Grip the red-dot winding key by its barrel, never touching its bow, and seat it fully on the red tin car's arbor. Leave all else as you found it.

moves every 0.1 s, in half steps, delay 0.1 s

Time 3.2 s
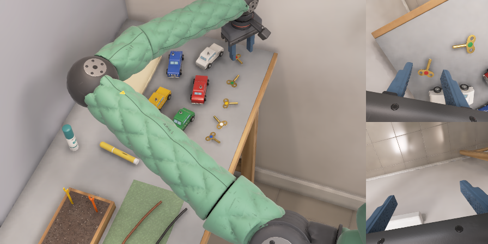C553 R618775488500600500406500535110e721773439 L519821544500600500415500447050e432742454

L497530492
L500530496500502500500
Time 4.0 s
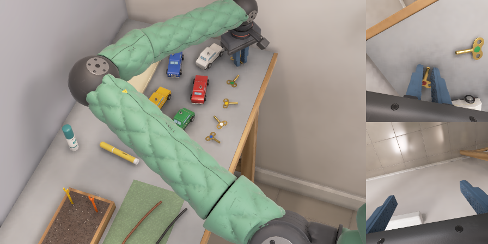C553 R618775487500600500406500535110e721773439 L519829543500600500414500449015e432743455

hold
hold
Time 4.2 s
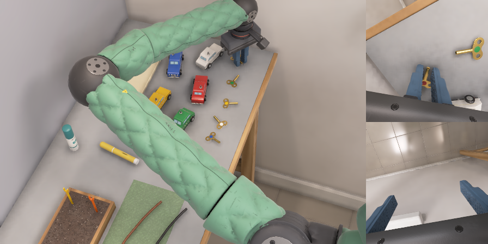C553 R618775488500600500406500535110e721773439 L519829543500600500414500449007e432743455

hold
hold
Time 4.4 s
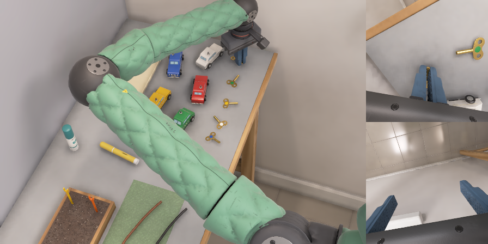C553 R618775488500600500406500535110e721773439 L519829543500600500414500449005e433743455

hold
L512494492500486500500
L522488490500466500500
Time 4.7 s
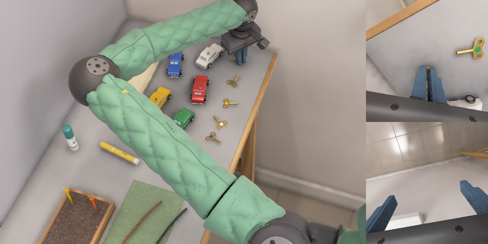C553 R618775488500600500406500535110e721773439 L519829543500600500415500448005e432743455

L519488491500446500500
L507490494500432500500
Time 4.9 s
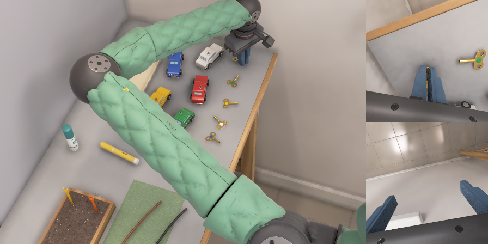C553 R618775488500600500406500535110e721773439 L522828542500600500424500435005e433742456

L502494496500424500500e512494512
L501494498500424500500
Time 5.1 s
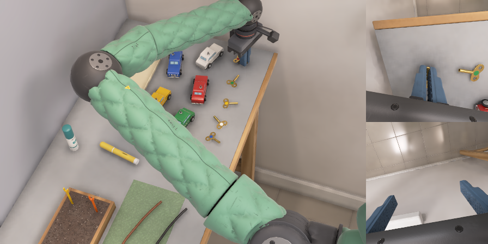C553 R618775488500600500406500535110e721773439 L522828542500600500445500417005e434740456

L499496497500424500500
L501496498500426500500
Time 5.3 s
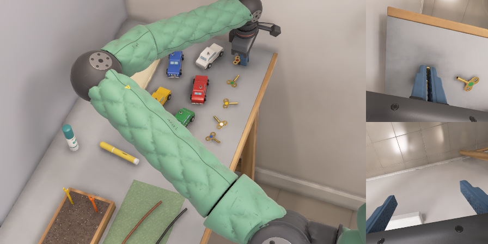C553 R618775488500600500406500535110e721773439 L522828542500600499470499405005e434740456

L513500495502440501500e519492517
L524502491502456501500e522494520
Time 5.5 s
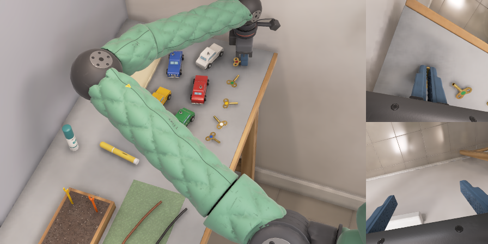C553 R618775488500600500406500535110e721773439 L522828542500600499496500400005e435738456

L517502490500478500500
L507500494500492500513
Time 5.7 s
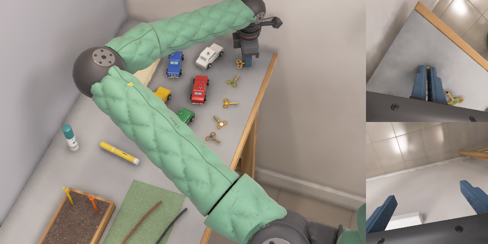C553 R618775488500600500406500535110e721773439 L525829541500600500510500400005e436738457

hold
hold
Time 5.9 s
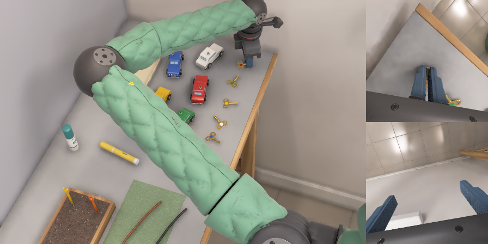C553 R618775488500600500406500535110e721773439 L525829541500600500511500401017e436737457

hold
L501496498501500498506
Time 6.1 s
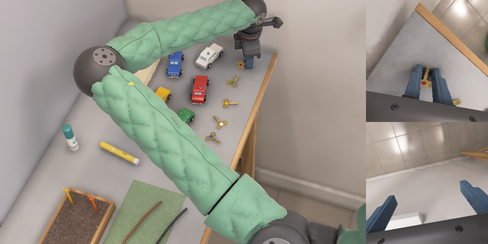C553 R618775488500600500406500535110e721773439 L525829541500600500511500401018e436737457

L501492498500500489500
L501488498503502479509
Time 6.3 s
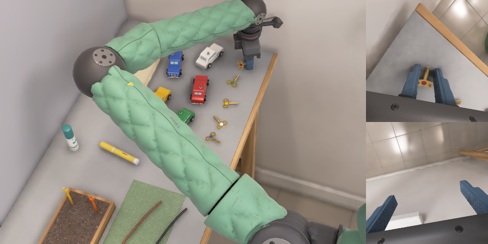C553 R618775488500600500406500535110e721773439 L525829541502600500511500401024e436738457

L499486497504502471500
L500486496504500465509
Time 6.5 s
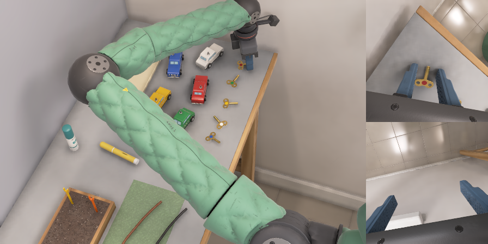C553 R618775488500600500406500535110e721773439 L525828541511599501510500401033e433740455

L500486496505500463500
L502486496505500463508
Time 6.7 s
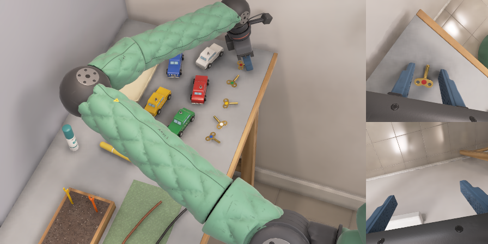C553 R618775488500600500406500535110e721773439 L525827541524597502511500401042e427746450

L502488496503500462500
L501488498503500462500
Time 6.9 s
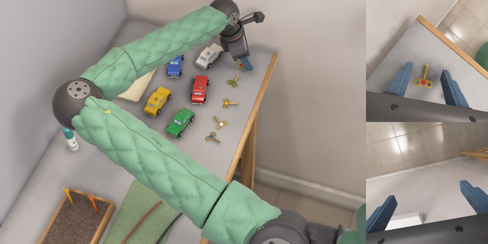C553 R618775488500600500406500535110e721773439 L525826541537593504510500401050e423751446

L499488497505500463500
L500490496505500463500e482528477
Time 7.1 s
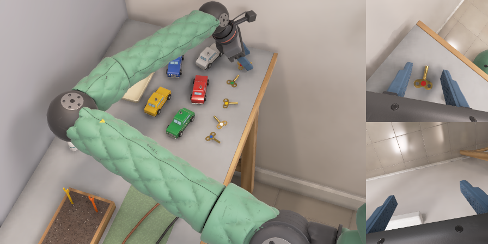C553 R618775488500600500406500535110e721773439 L525825541550587505510500401050e419757442

L502492496503500469500
L501492498503500477500
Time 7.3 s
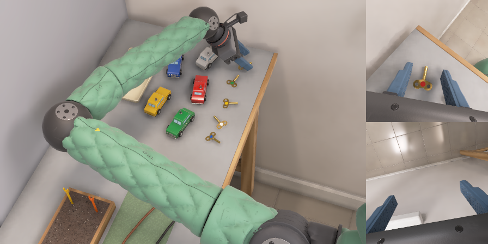C553 R618775488500600500406500535110e721773439 L525825541559581506510500401050e416761438

hold
L501496498500500496500
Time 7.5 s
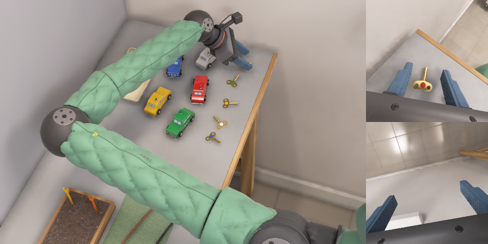C553 R618775488500600500406500535110e721773439 L525824541566575507510500401050e415763436

hold
hold
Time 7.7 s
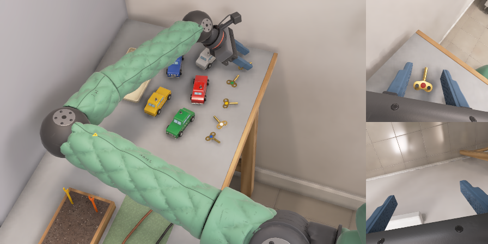C553 R618775488500600500406500535110e721773439 L525824541567574507510500401050e414764435

L502500496502500501475
L502506496502500501462
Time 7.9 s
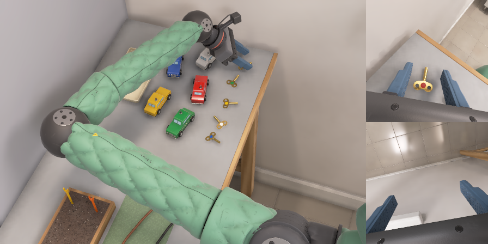C553 R618775488500600500406500535110e721773439 L525824541567574507510500401050e414764435

L502510496
L502510496
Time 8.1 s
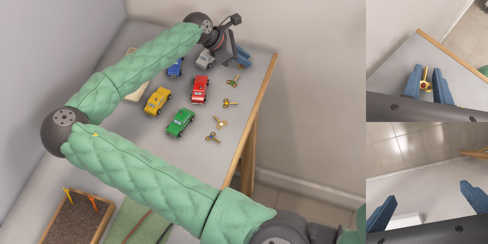C553 R618775488500600500406500535110e721773439 L525826541567574507510500401012e414764435

L501508498500498500500
L501504498
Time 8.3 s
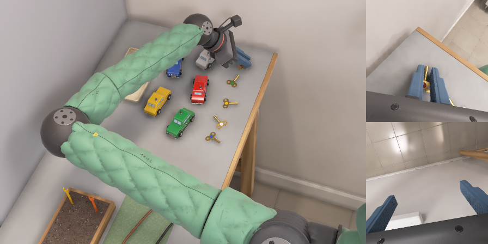C553 R618775488500600500406500535110e721773439 L525827541567574507510500401012e414764436

hold
hold
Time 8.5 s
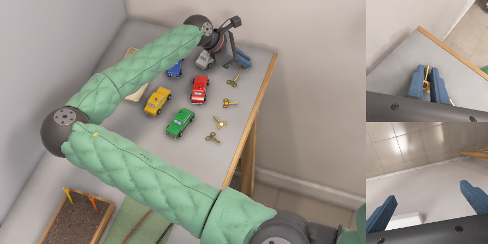C553 R618775488500600500406500535110e721773439 L525828541567574508511500401012e414764436

L502498496500500500497
hold
hold
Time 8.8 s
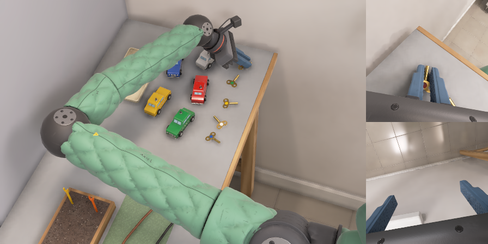C553 R618775488500600500406500535110e721773439 L525828541567574508511500401008e414764436

L502498496500500500497
hold
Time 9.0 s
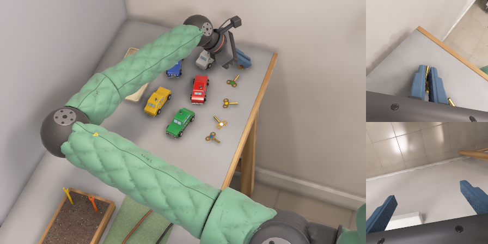C553 R618775488500600500406500535110e721773439 L525828541567574508511500401005e414764436

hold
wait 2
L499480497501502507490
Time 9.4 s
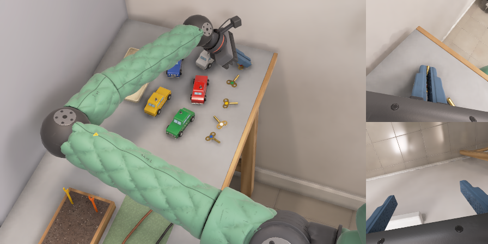C553 R618775488500600500406500535110e721773439 L525828541567574508511500401005e414764436

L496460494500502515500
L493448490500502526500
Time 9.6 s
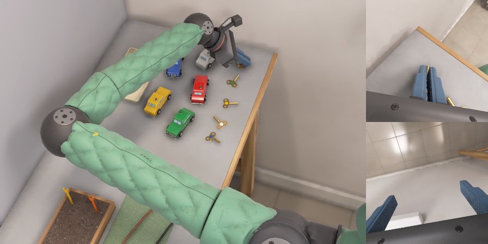C553 R618775488500600500406500535110e721773439 L525825541564576507510501401004e415763436

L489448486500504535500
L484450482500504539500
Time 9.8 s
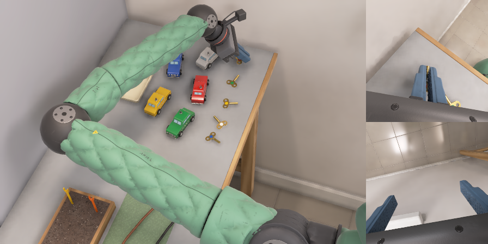C553 R618775488500600500406500535110e721773439 L524822540559580507510501401005e415761436

L479454478500504539500
L474458475500504539500
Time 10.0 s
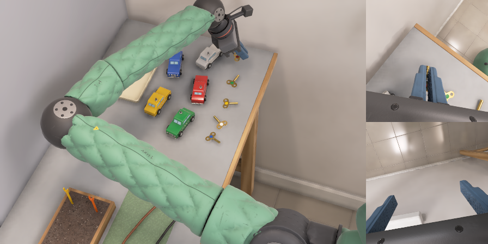C553 R618775488500600500406500535110e721773439 L521815538544590506508503400005e416757437

L471462472499504541500
L467468470498504540500
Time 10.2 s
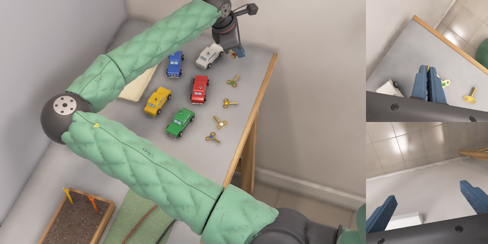C553 R618775488500600500406500535110e721773439 L518811536530595506506505400004e417753438

L466470468498506539500
L462474466500506539500
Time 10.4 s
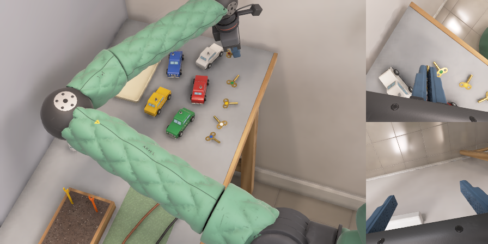C553 R618775488500600500406500535110e721773439 L515808533517598505503505400004e418749438

L462478466499504541500
L461482463499504541500
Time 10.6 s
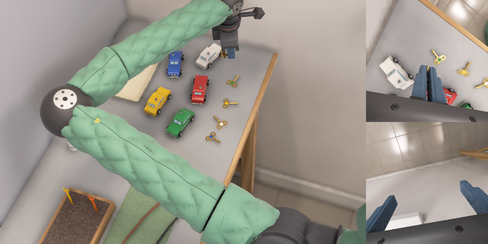C553 R618775488500600500406500535110e721773439 L510806530503600506501506400004e418747438

L461484463498504540500
L461488463498504539500
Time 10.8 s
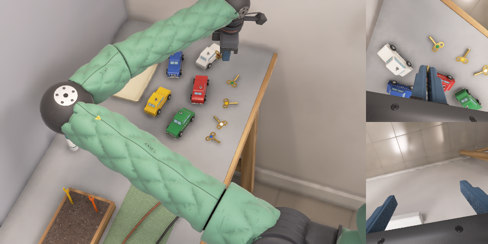C553 R618775488500600500406500535110e721773439 L506805526488599506499506400005e419743438

L463492464500504539500
L464496467500504539500e518474514
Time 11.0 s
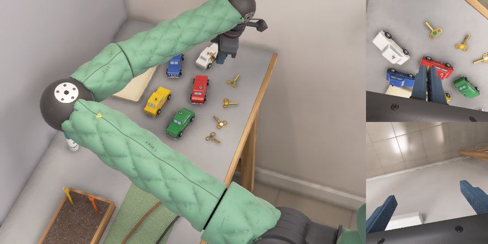C553 R618775488500600500406500535110e721773439 L502804523474596506496505400005e420741437

L466500468498504540500
L468504469498504540500e528456521
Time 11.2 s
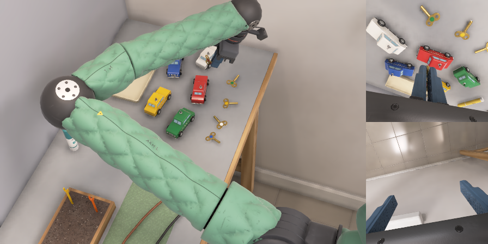C553 R618775488500600500406500535110e721773439 L498804519460592507494505400005e421739438

L473504473500504539500e541426520
L476508474500504539500e561396525
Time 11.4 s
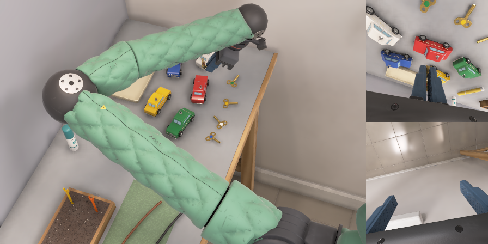C553 R618775488500600500406500535110e721773439 L495805517448585507492503400005e423735439

L478510475500504539500e582378532
L483512479499504537500e593390541
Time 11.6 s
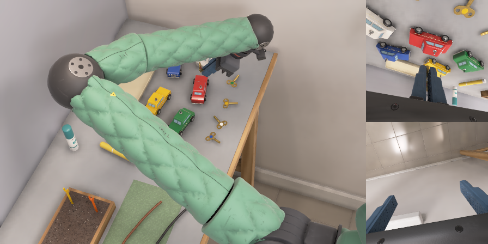C553 R618775488500600500406500535110e721773439 L492806515438578508491503400005e428725440

L488516484500504535500e585428550
L491520490500502524500e558474547
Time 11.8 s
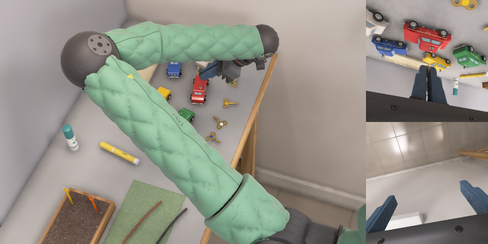C553 R618775487500600500406500535110e721773439 L490808512425566509488501401005e437712443

L494520493499502513500
L496514494
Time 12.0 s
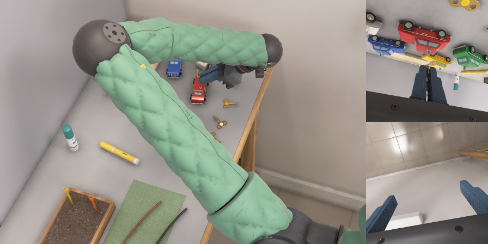C553 R618775488500600500406500535110e721773439 L489811512421560510488500401005e443708447

L500508496
R502496495
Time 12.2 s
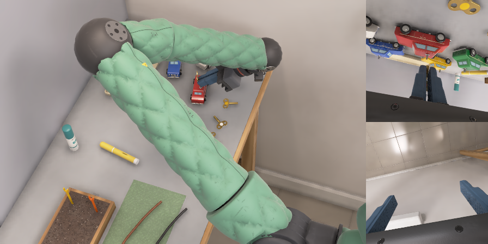C553 R618775488500600500406500535110e721773439 L489813511420559510487499401005e444708448

L503498497
hold
